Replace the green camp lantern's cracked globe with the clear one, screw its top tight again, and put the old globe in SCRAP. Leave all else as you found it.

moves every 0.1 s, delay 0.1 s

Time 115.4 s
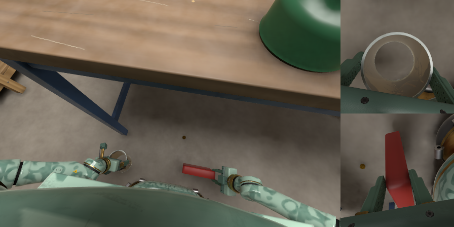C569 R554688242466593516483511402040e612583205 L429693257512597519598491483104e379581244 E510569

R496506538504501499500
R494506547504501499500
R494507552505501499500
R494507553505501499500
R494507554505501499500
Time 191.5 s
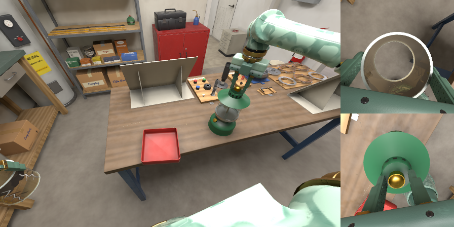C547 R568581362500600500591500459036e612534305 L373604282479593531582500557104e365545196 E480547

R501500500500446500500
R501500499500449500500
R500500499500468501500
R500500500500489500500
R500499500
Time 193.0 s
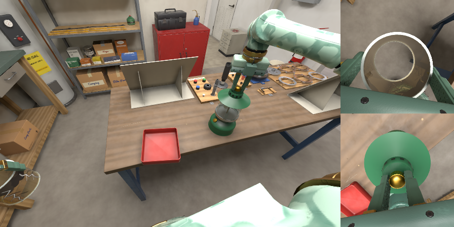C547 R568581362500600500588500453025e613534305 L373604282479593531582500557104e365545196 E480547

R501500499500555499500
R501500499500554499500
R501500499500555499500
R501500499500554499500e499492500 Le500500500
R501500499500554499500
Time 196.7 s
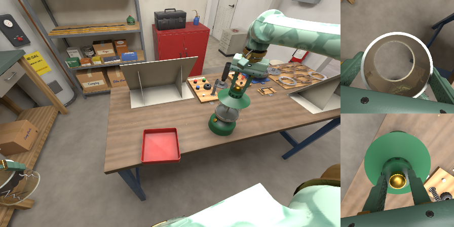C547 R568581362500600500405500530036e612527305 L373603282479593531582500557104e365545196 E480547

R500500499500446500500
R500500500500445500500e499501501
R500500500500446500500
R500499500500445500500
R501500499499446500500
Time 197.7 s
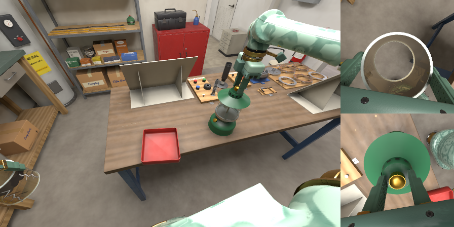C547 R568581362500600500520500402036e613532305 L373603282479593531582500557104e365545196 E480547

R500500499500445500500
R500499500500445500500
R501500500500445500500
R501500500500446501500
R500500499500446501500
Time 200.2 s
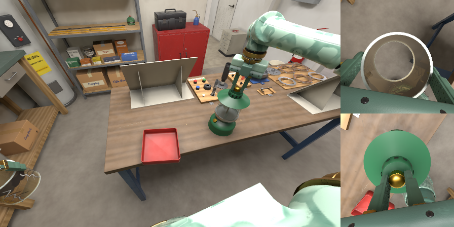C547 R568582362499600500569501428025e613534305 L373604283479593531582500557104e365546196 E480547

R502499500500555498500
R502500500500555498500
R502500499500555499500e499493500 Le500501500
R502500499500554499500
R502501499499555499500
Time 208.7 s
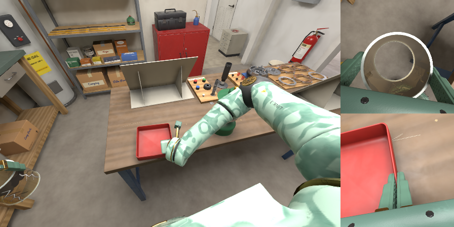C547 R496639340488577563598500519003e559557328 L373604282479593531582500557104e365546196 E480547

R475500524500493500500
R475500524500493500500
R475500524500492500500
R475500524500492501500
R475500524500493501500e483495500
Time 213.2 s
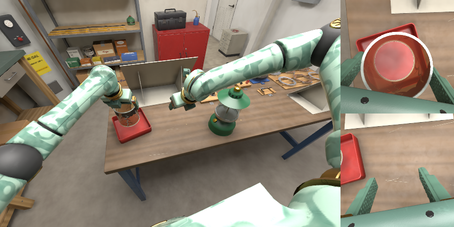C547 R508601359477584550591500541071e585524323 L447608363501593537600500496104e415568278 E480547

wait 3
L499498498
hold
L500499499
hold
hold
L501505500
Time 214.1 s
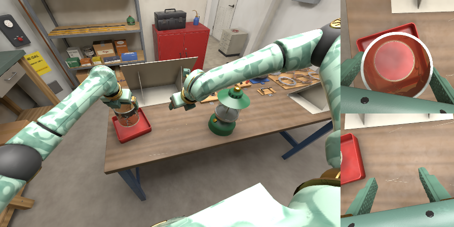C547 R508601359477584550591500541071e585524323 L447608363501593537600500496104e415568278 E480547

L501512500
L501522500
L500528500
L500525499
L500517499
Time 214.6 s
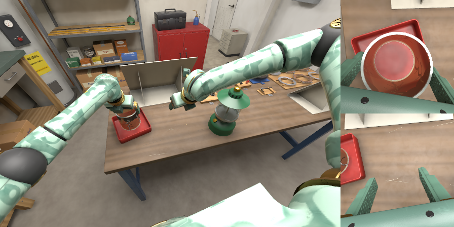C547 R508601359477584550591500541071e585524323 L447619363501593537600500496104e417573276 E480547

L500512499
L500508499501500500510
L500504499
hold
hold
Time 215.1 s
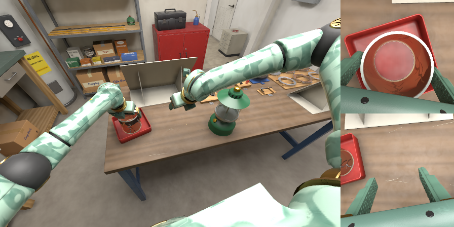C547 R508601359477584550591500541071e585524323 L447624363501593538600500496110e417574276 E480547

hold
hold
L500493498
L500485494
L500474487
L500465480
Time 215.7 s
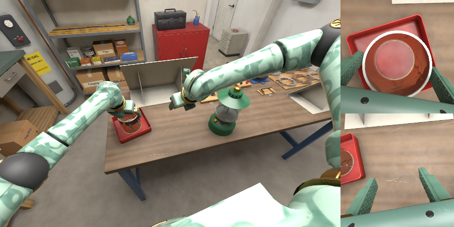C547 R508601359477584550591500541071e585524323 L447620361501593538600500496110e414574274 E480547

L501458475
L502454474499501500500
L504453480
L505456487499501500500
L504468493
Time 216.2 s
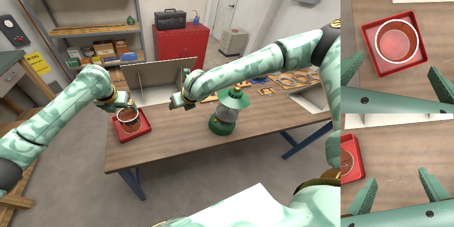C547 R508601359477584550591500541071e585524323 L448596349502592538600500495110e405567274 E480547

L503479496
L502489498
hold
hold
hold
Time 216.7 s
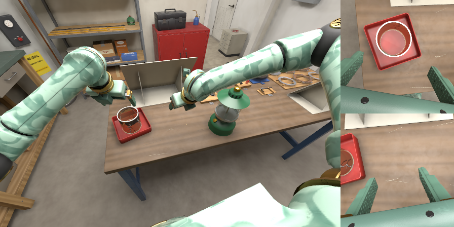C547 R508601359477584550591500541071e585524323 L449589348502593538600500495110e405563275 E480547

hold
hold
hold
hold
hold
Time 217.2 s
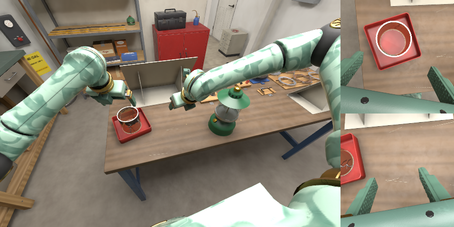C547 R508601359477584550591500541071e585524323 L449589348502593538600500495110e405563275 E480547

hold
hold
hold
hold
hold
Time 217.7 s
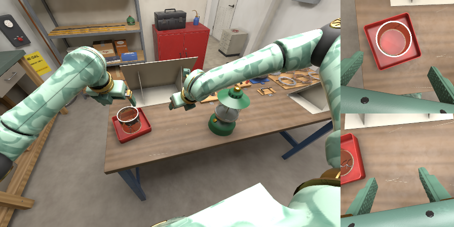C547 R508601359477584550591500541071e585524323 L449589348502593538600500495110e405563275 E480547

done
